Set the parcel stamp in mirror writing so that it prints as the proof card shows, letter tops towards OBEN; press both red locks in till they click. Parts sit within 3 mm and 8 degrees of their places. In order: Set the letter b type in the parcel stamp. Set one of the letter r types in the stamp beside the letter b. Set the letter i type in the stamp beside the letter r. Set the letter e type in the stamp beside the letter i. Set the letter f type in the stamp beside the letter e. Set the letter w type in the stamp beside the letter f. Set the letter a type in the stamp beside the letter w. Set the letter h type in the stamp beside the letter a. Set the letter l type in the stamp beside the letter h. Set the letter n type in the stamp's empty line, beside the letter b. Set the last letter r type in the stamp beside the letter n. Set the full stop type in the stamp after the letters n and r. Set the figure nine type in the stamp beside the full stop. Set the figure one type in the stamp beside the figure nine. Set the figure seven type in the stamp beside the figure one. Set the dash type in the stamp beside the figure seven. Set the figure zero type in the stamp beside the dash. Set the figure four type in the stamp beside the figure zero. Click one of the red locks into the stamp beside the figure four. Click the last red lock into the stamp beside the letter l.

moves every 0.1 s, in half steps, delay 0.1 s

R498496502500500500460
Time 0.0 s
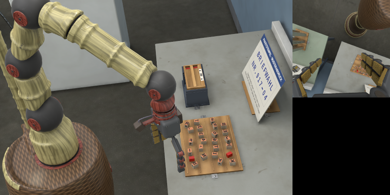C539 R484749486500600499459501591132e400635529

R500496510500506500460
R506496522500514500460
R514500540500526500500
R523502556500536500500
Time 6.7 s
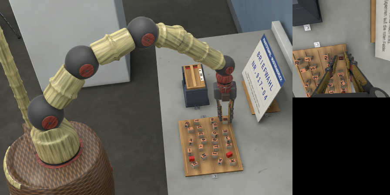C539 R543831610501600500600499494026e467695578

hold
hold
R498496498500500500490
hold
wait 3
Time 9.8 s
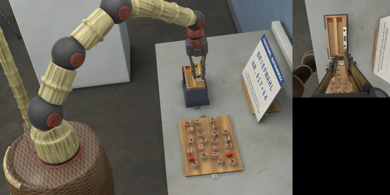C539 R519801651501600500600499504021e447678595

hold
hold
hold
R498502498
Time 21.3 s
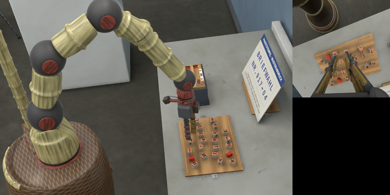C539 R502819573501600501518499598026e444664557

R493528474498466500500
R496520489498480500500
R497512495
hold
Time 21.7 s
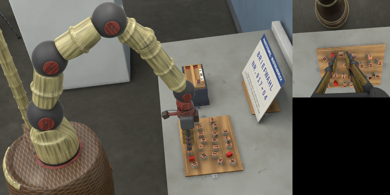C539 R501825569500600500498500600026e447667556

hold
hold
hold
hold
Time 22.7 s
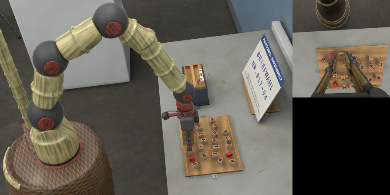C539 R501825569501600500498500600026e447667556

R496526499
R498520498
R498512498
R498506500
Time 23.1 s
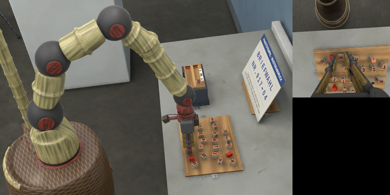C539 R500831569500600500498500600026e450671557

hold
hold
hold
R498496498500500498489
Re513502505
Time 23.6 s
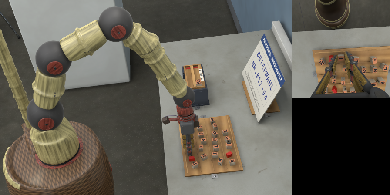C539 R501831569500600500498500600026e450671557

R498496498500500500500
R500498500
hold
hold
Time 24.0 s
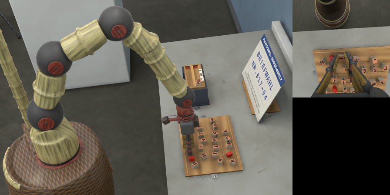C539 R501831569501600500498500600022e451671557

hold
R498498500500500500491
hold
hold
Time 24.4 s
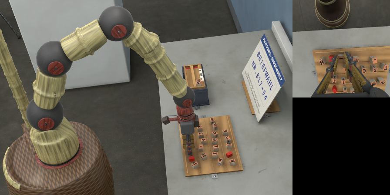C539 R501831569501600500498500600021e451671557

R498490500
R498478500
R499460504
R500446510
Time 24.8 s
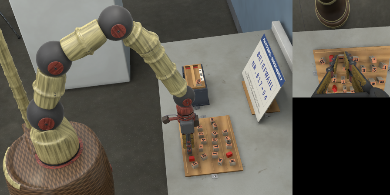C539 R501829569501600500498500600021e449668557

R506436530500506500500
R511434555500518500500
R518438583500532500500
R520444602500544500500
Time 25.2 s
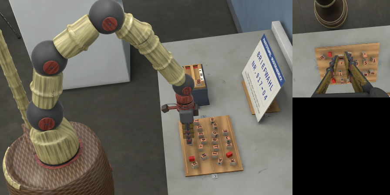C539 R502817577501600500506500600021e442662561

R522450611502550500500
R524454613502554500500
R523458615502554500500
R523462615502554500500
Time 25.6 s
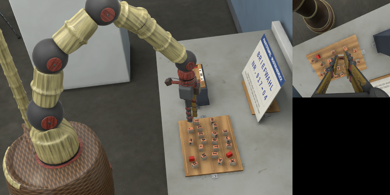C539 R507807600501600499541501591021e441662571

R523466617502554500500
R523470617502554500500
R525474617502554498500
R525478617502554498500
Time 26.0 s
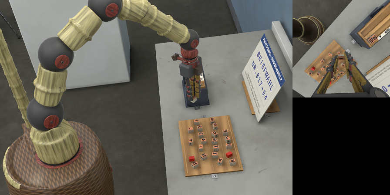C539 R511801624500600499572501570021e442667583

R524482613502554498500
R521488606502554498500
R518494592502554498500
R515500575502556498500
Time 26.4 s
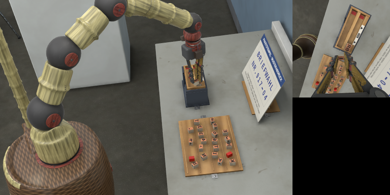C539 R516798648500600499593500538021e445675594

R511506555502550498500
R508510538502540498500
R504512521502526498500
R500510508502512498500
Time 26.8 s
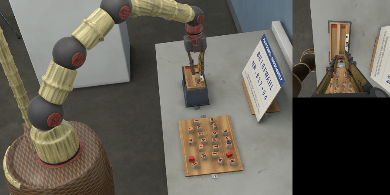C539 R519800659501600499600500506021e447681599

R498506502
hold
hold
hold
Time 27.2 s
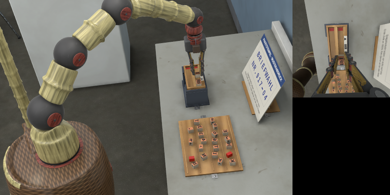C539 R519802660501600500600499504021e447682600

hold
R499496496
R499496494
hold
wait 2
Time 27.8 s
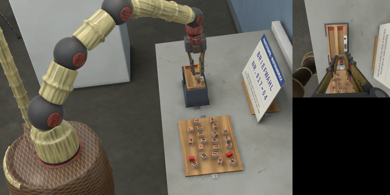C539 R519802659501600500600499504021e447682599

R501508496
R501520496
R501528494500502500500
R499522496
R497516495
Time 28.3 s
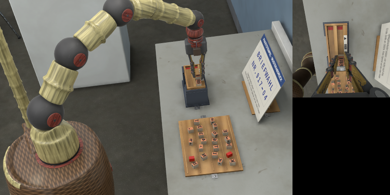C539 R519807659501600500600499503021e448684600

R497508495
R499502496
hold
hold
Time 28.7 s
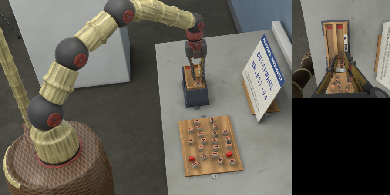C539 R519809659501600500600499503021e449685600

R499496496500500500510
R499496496500500500505
hold
R498496498
hold
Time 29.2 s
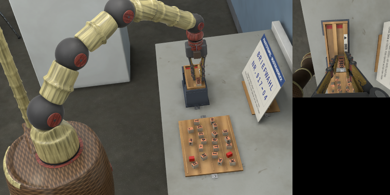C539 R519809659501600500600499503028e449685600

hold
hold
hold
R498494498
R498482498
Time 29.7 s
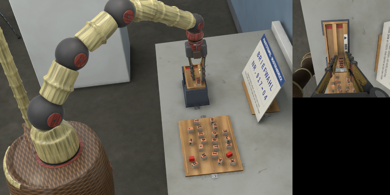C539 R519809659501600500600499503026e449685600

R499470494
R506464473
R515468448
R524478421
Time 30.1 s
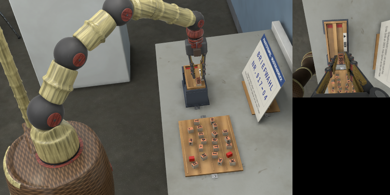C539 R520803654501600500600499503026e448681597

R530492404
R533504390
R534510383
R535518381
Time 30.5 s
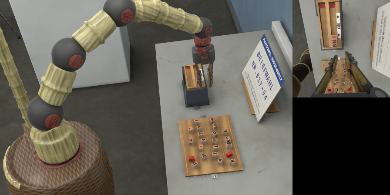C539 R527804633501600500600499503026e451677586

R535522381
R534532383
R536534385
R532540396
